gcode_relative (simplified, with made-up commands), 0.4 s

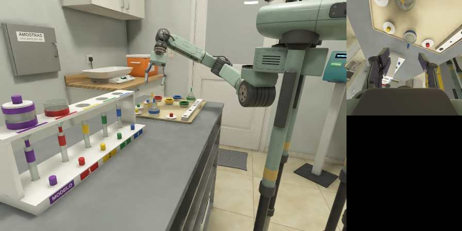R 718 55 179, -14 43 -89, -80 -58 -16, 70. Base. Camera 22 837 343, 56 -77 -32, -80 -59 2

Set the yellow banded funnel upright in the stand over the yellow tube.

G91 G1 X25.3 Y-39.5 Z-6.5 A7.8 B10.8 C-9.4 S70.4
